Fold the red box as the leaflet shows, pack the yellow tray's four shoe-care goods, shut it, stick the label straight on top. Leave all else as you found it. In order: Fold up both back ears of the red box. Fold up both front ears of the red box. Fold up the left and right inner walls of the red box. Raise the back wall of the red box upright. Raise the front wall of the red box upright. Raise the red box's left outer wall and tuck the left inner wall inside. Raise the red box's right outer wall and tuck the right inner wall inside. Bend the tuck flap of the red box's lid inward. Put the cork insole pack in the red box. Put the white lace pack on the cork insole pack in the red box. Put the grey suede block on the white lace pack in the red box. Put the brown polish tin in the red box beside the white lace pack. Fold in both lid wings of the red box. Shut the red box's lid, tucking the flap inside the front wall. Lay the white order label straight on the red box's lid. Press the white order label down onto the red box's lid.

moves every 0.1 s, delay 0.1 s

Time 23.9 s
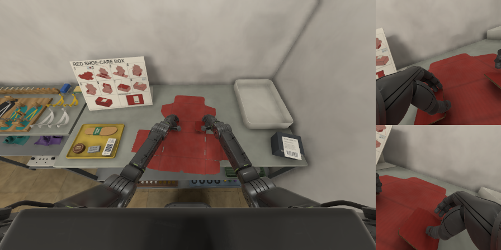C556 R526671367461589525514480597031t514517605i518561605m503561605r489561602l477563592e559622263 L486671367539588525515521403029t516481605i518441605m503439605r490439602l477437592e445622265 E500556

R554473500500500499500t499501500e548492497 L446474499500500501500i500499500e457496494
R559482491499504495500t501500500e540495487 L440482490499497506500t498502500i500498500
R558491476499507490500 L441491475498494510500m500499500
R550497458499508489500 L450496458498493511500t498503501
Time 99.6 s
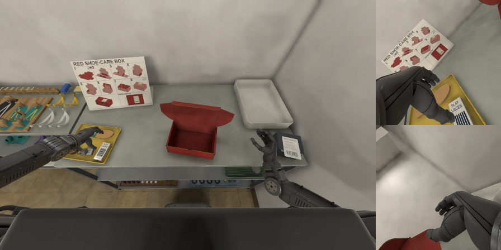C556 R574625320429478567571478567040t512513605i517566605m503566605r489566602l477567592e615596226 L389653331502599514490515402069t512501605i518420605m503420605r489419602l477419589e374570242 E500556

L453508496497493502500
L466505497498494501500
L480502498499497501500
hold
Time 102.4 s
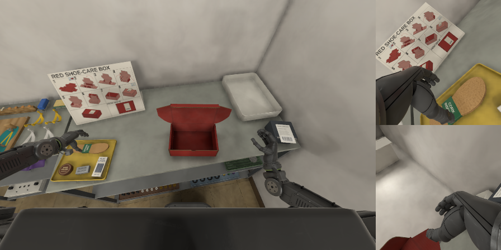C556 R576625319429479567571478567040t512513605i517566605m503566605r489566602l477567592e619596225 L370658329501599510500510401069t512501605i518420605m503420605r489419602l477419589e377567245 E500556

hold
hold
hold
hold
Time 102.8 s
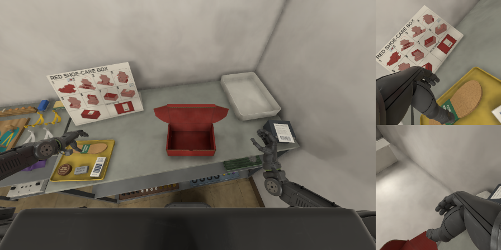C556 R574625320429478567571478567040t512513605i517566605m503566605r489566602l477567592e614596226 L368657329499599510500510401069t512501605i518420605m503420605r489419602l477419589e373567246 E500556

hold
hold
L501508500498501500500
L499519501495501500500
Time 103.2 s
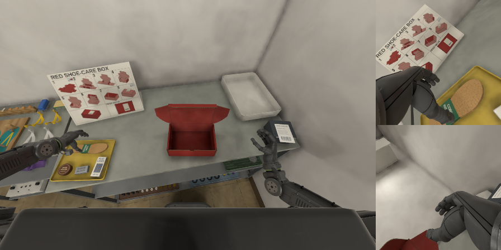C556 R575625320429478567571478567040t512513605i517566605m503566605r489566602l477567592e615596225 L369657329500599510500510401069t512501605i518420605m503420605r489419602l477419589e374567246 E500556

L498528501493502500500
L498530501493502500500
L499530500
L500527500
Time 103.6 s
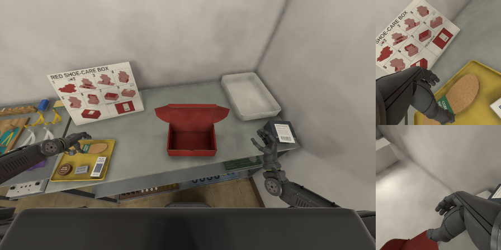C556 R575625320429478567571478567040t512513605i517566605m503566605r489566602l477567592e615596225 L368664329500600504499504400069t512501605i518420605m503420605r489419602l477419589e377575248 E500556

L501523499
L500519499
L500512499
hold
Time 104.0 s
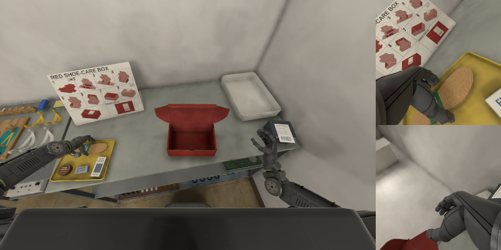C556 R575625320429478567571478567040t512513605i517566605m503566605r489566602l477567592e615596225 L368673329500600502498502400069t512501605i518420605m503420605r489419602l477419589e380583250 E500556

hold
hold
hold
Lt500495500i500506500m500506500r500505500l500505502
Lt500489500i500512500m500511500r500511500l500510502
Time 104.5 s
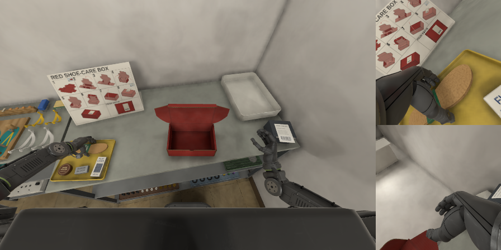C556 R575625320429478567571478567040t512513605i517566605m503566605r489566602l477567592e615596226 L368674329500600502498502400068t512501605i518420605m503421605r489420602l477419590e381584250 E500556

Lt500488500i500513500m500512500r500511500l500511502
Lt500489500i500512500m500511500r500511500l500511500
Lt500499500i500501500m501500500r500505500l500504500
Lt501493500i500502500m500500499r500504500
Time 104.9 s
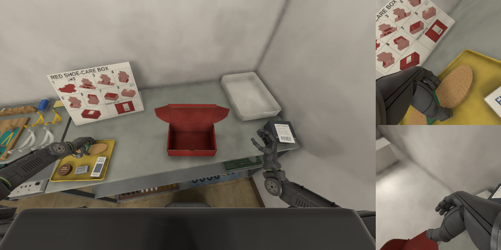C556 R575625320429478567571478567040t512513605i517566605m503566605r489566602l477567592e615596225 L368674329500600502498502400052t512495605i518430605m503431606r489432602l477433592e381584250 E500556

Lt501486499i500504499m500501499r500501500
Lt501482499i500507500m500503500r500502500
Lt500484499m500503500
Lt500484499i500510500m500506500l500502500
Lm500506499r500503499
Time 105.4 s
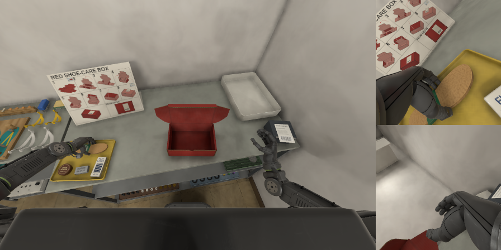C556 R575625320429478567571478567040t512513605i517566605m503566605r489566602l477567592e615596225 L368674329500600502498502400051t513494605i518429606m503431606r489433603l477434592e381584250 E500556

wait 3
L500497499
L500494499
L500486499
L501476499
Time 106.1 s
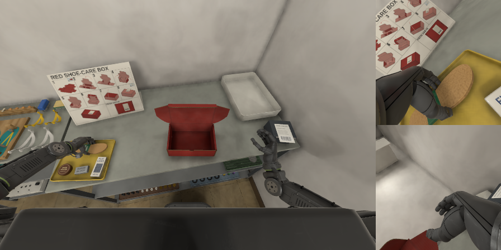C556 R575625320429478567571478567040t512513605i517566605m503566605r489566602l477567592e615596225 L368674329500600502498502400051t513494605i518430606m503431605r489434602l477434592e381584250 E500556

L506469499501500500500
L515465499504500500500
L525466499507500500500
L536469500509500499500
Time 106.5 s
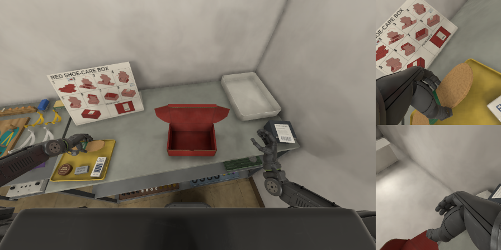C556 R575625320429478567571478567040t512513605i517566605m503566605r489566602l477567592e615596225 L370664330499600504498504400051t513494605i518430606m503431605r489435602l477434592e377575248 E500556

L547475500508501498500t500483498
L555481501508500499500
L560485502508500500500
L563487503508499500500
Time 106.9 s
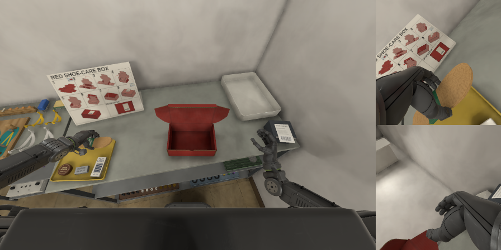C556 R575625320429478567571478567040t512513605i517566605m503566605r489566602l477567592e615596225 L385656330500599513497513401051t512493604i518430606m503431605r489435602l477434592e375572243 E500556

L564487504508499500500
L566488504508499500500
L567489504507500500500
L568489504507500499500
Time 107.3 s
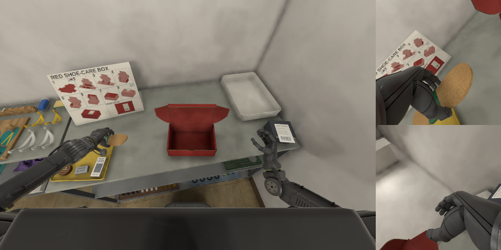C556 R575625320429478567571478567040t512513605i517566605m503566605r489566602l477567592e615596225 L406653332500598521499521402051t512493604i518430606m503431605r489435602l477434592e380584236 E500556

L568489504507500499500e530543498
L568490503507500499500e533543501
L568490503506501500500
L568491503505502500500
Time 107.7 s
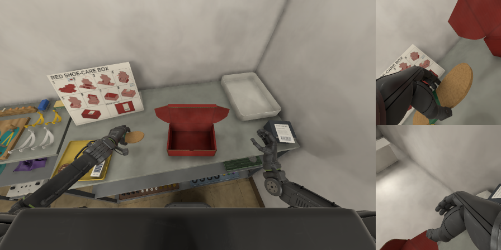C556 R575625320429478567571478567040t512513605i517566605m503566605r489566602l477567592e615596226 L428650333500596528499528404051t512493604i518430606m503431605r489435602l477434592e389599234 E500556

L568491504503503500500
L568492504501504500500
L569492504500504500500
L568493503499505500500
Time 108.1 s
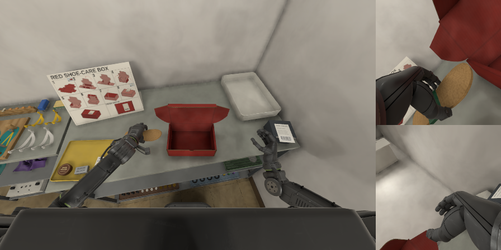C556 R574625320429478567571478567040t512513605i517566605m503566605r489566602l477567592e615596225 L450647335500595531496531405051t512493604i518430606m503431605r489435602l477434592e402612238 E500556

L568493503499505499500e543522524
L568493503499506499500e543518525
L568493503499505499500e545516526
L568495503498505500500
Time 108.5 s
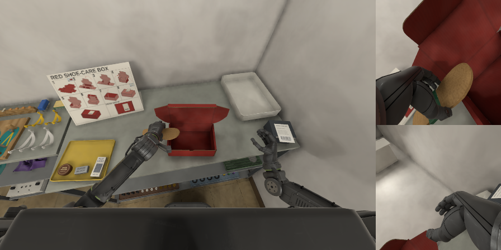C556 R574625320429478567571478567040t512513605i517566605m503566605r489566602l477567592e615596225 L470646336502595530492530405051t512493604i518430606m503431605r489435602l477434592e416620245 E500556

L568498502498505500500t501484499i499510499r501500501
L567502501
L566508500
L559512499
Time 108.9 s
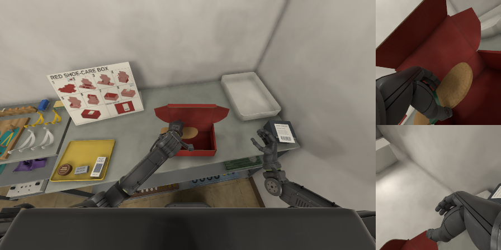C556 R574625320429478567571478567040t512513605i517566605m503566605r489566602l477567592e615596225 L495645337503596527486527405051t512494604i518430606m503431605r490435602l477434592e433624252 E500556

L540509499
L520505498
hold
L500500499500501500500
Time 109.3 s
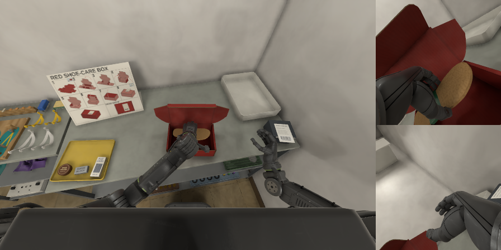C556 R574625320429478567571478567040t512513605i517566605m503566605r489566602l477567592e614596225 L508648337503596527486527405051t512494604i518430605m503431605r490435603l477434592e445625254 E500556

hold
hold
L500510503495500500500
L500522507489500501500
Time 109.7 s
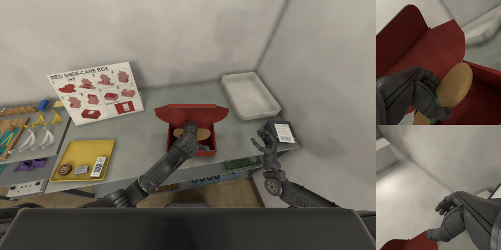C556 R574625320429478567571478567040t512513605i517566605m503566605r489566602l477567592e615596225 L508648337504596527485527405051t512494604i518430605m503431605r490435603l477434592e446625254 E500556

L500535510485500502500e509495519
L500542509484500502500e510494520
L499547506485500502500
L499547503487500502500t502483499r499501500
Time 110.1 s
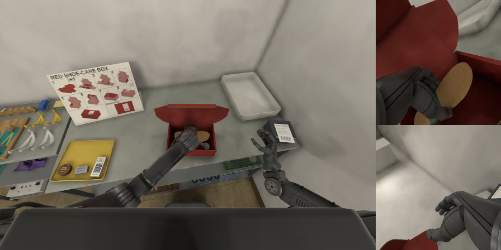C556 R574625320429478567571478567040t512513605i517566605m503566605r489566602l477567592e614596225 L509658339502599514485514402051t512494604i518430605m503431605r490435603l477434592e448624259 E500556

L499539501
L498529499
L499516499499500500500
hold
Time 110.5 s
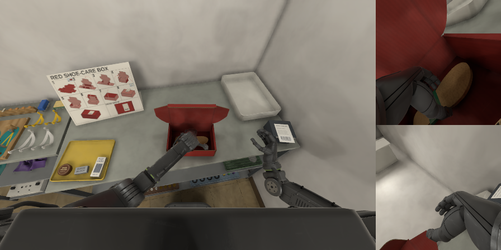C556 R574625319429478567571478567040t512513605i517566605m503566605r489566602l477567592e614596225 L508673339500600502485502401050t513493605i518430605m503431605r489435603l477434592e451623262 E500556

Lt500487498i500507499r500503499
hold
hold
L499499500t500491499r501500500
hold
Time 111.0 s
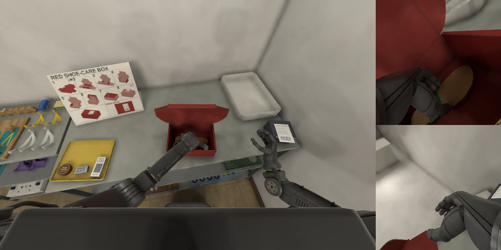C556 R574625320429478567571478567040t512513605i517566605m503566605r489566602l477567592e614596226 L509674340500600502485502401041t513486604i517433605m503433605r489438602l477434592e452623262 E500556

hold
L499500499
Lr499500500
Lt501495500i500503500m500501500r499498500l500498500
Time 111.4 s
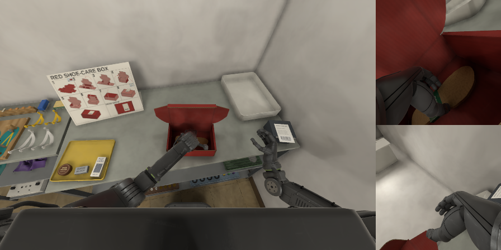C556 R574625320429478567571478567040t512513605i517566605m503566605r489566602l477567592e614596225 L509673340500600502485502401038t513485604i517436605m503432605r490438602l477434592e452623262 E500556

L499501499t500504500i500493501m500497500r499491501l500494500
Lt500512500i500486501m500492500r500486500l500488499
L498502499t500514500i500486500m500491500r500487500l501491499
Lt500514500i500486500
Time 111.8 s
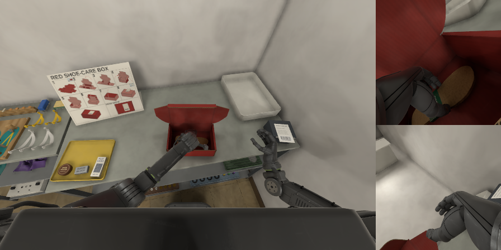C556 R574625320429478567571478567040t512513605i517566605m503566605r489566602l477567592e614596226 L509673340500600502485502401043t513487604i517434605m503429605r489430603l476428592e452623262 E500556

L499500499t500506500i500495500l500498499
Li500499500l500498499
Lt500499500
L499496499l500499500
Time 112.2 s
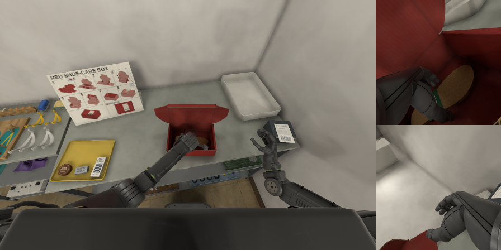C556 R574625320429478567571478567040t512513605i517566605m503566605r489566602l477567592e614596225 L508674339500600502485502401065t513500605i517422605m503423605r489423602l477422590e452623262 E500556

L499493499
L498477497503502499500
L497457495507505498500
L495444491514505497500
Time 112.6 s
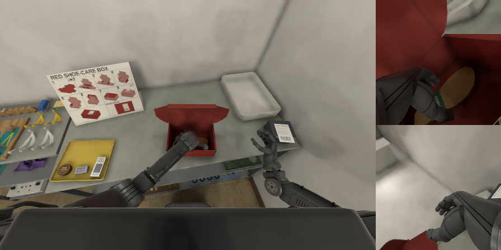C556 R574625320429478567571478567040t512513605i517566605m503566605r489566602l477567592e614596225 L508670339500600503484503401064t513499604i517423605m503423605r489423602l477421590e451623262 E500556

L491442487519503497500
L482448485522499496500
L471455484522495496500e465503472
L457468485517490496500e461501472
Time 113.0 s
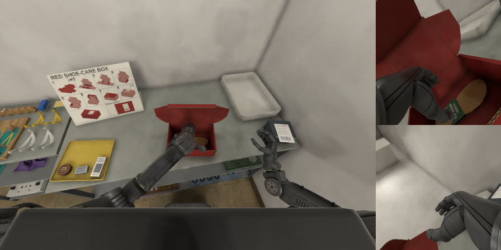C556 R574625320429478567571478567040t512513605i517566605m503566605r489566602l477567592e614596225 L505652336504597523482524405064t513499604i517423605m503423605r489423602l477421590e444625256 E500556

L444481487511487497500e460498472
L434493490505485498500e462496471
L429499491502484499500e464494472
L428502492500483499500e466492474
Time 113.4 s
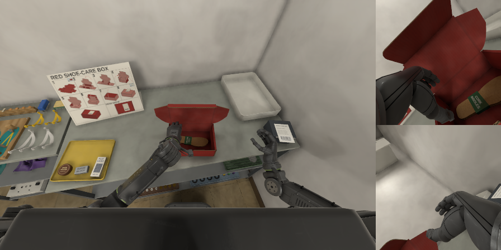C556 R574625320429478567571478567040t512513605i517566605m503566605r489566602l477567592e615596225 L488646333503593536496536407064t513499604i517423605m503423605r489423602l477421590e431625246 E500556

L428503492499482499500e468491475
L427504492498482499500
L427505492498482499500
L430505491498481498500
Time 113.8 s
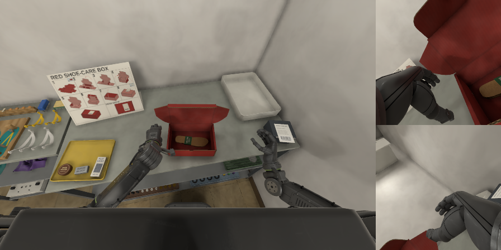C556 R574625320429478567571478567040t512513605i517566605m503566605r489566602l477567592e615596226 L467646331498594535512535407064t513499604i517423605m503423605r489423602l477421590e420622238 E500556

L433505489498478498500
L440506487497476498500e491494481
L447506486497475498500e498497484
L455506486496474497500e511503484
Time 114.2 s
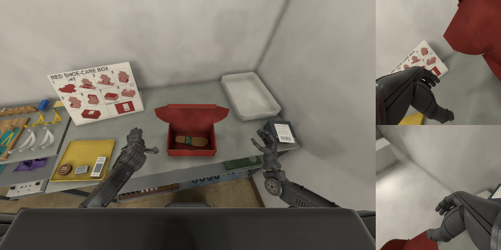C556 R575625320429478567571478567040t512513605i517566605m503566605r489566602l477567592e615596226 L444648328493595531536531412064t513499605i517423605m503423605r489423602l477421590e414619231 E500556

L459506485496474497500e527510482
L462506485496474497500e541514481
L464507484496474497500e549515483
L464507485497474497500e551514489
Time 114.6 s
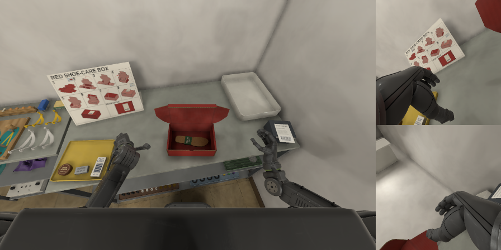C556 R574625320429478567571478567040t512513605i517566605m503566605r489566602l477567592e615596226 L432650324489596525558527423064t513499604i517423605m503423605r489423602l477421590e420621225 E500556

L464507484496474497500e542511496
L464507485496475497500
L464507485496475497500
L464507486497475497500e525506510
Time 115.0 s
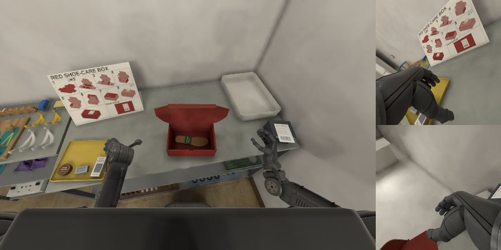C556 R574625320429478567571478567040t512513605i517566605m503566605r489566602l477567592e615596226 L419652318487598517580520444064t513499604i517423605m503423605r489423602l477421590e433625223 E500556

L464506485497474497500e536507514
L464507485496474497500e545507520
L464507484496474497500e547505526
L463510484496475496500e541503531
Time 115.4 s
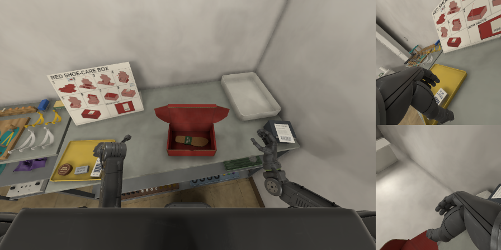C556 R574625320429478567571478567040t512513605i517566605m503566605r489566602l477567592e615596226 L407654314487599509594516468064t513499605i517423605m503423605r489423602l477421590e443627226 E500556

L462514483496476495500e532501533
L461525483496479493500e510500526
L460537482496484491500e483500513
L468535486498490491500e473500503
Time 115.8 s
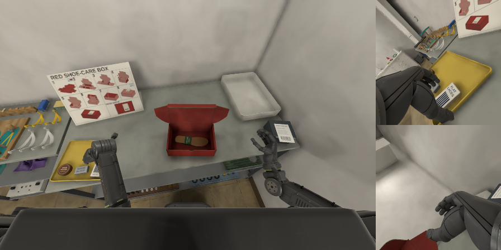C556 R574625320429478567571478567040t512513605i517566605m503566605r489566602l477567592e614596225 L395660308492600502599508493064t513499605i517423605m503423605r489423602l477421590e453627236 E500556

L479523490e478500498
hold
hold
hold
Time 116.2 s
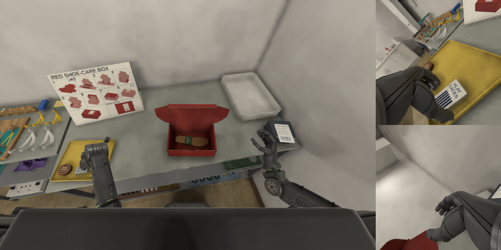C556 R575625320429478567571478567040t512513605i517566605m503566605r489566602l477567592e615596226 L389667305498600501600502499064t513499605i517423605m503423605r489423602l477421590e447627237 E500556

hold
hold
hold
L499500500
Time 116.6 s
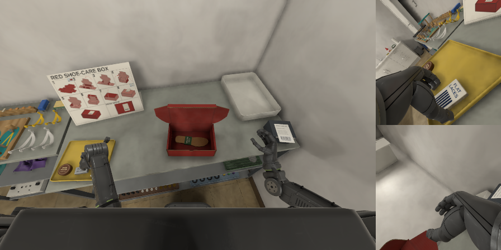C556 R574626320429478567571478567040t512513605i517566605m503566605r489566602l477567592e615596225 L388667305498600501600502499064t513499605i517423605m503423605r489423602l477421590e446627236 E500556

L498500500
hold
hold
L499500499
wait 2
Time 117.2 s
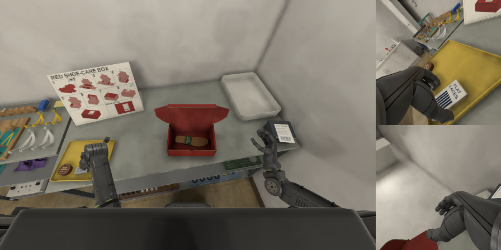C556 R574626320429478567571478567040t512513605i517566605m503566605r489566602l477567592e615596226 L388667306498600501600502499064t513499605i517423605m503423605r489423602l477421590e446627237 E500556

L498508498499501500500r500502500l500502501
L497516497499502500500t500495500i500503500m500502500
L497521497t500498500i500502500
L498519498t500496500i500503500
L499512498t500501500i500501500
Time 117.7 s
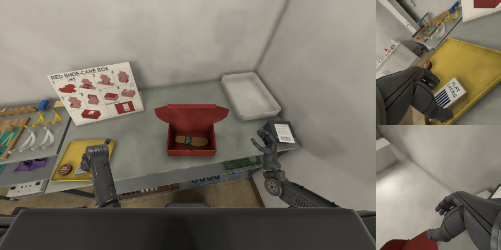C556 R574626320429478567571478567040t512513605i517566605m503566605r489566602l477567592e615596225 L387671305498600500600502497059t513496605i517424605m503424605r489424602l477423591e446627236 E500556

L500509498t500499500
hold
hold
L500502499
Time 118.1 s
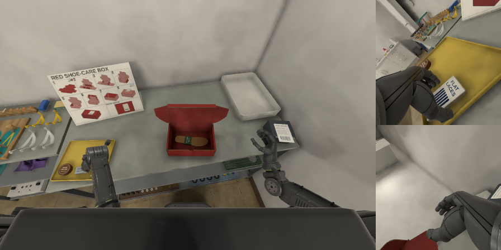C556 R574626320429478567571478567040t512513605i517566605m503566605r489566602l477567592e614596226 L387673306499600500600501497059t513496604i517425605m503424605r489424602l477423591e445627237 E500556

L501497499
L501496499
Lt499500501
L500497499
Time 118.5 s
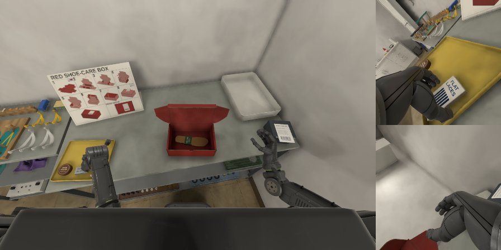C556 R574625320429478567571478567040t512513605i517566605m503566605r489566602l477567592e615596225 L388672305499600500600501497059t513496604i517425605m503424605r489424602l477423591e446627236 E500556

hold
hold
Lt500500499
L499500500t500499499i500505500m500505500r500505500l500505501
L499501500t500498499
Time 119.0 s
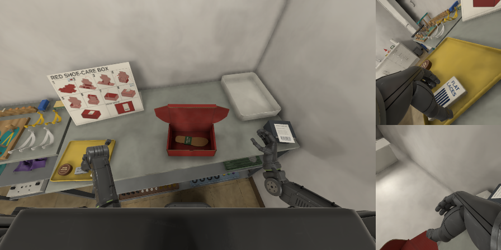C556 R574625320429478567571478567040t512513605i517566605m503566605r489566602l477567592e615596226 L388671305498600500600502497059t512496605i517425605m503424605r489424602l477423591e446627236 E500556

L499504500i500501500m500502500
L499509500t500493500i500502500m500501500r500502500
L499510499t500497500i500501500m500502500
Lt500494500i500503500m500502500
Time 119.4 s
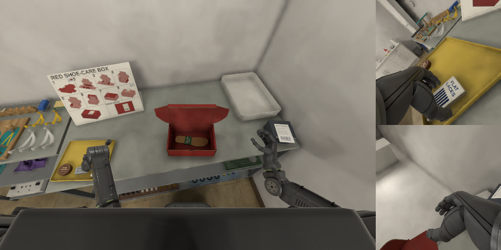C556 R574626320429478567571478567040t512513605i517566605m503566605r489566602l477567592e615596226 L388673305498600500600502497052t512493604i517429605m503428605r489429602l477428592e446627236 E500556

L500503499t500501500i501500500
L500501499t500501500
Li500499500
hold
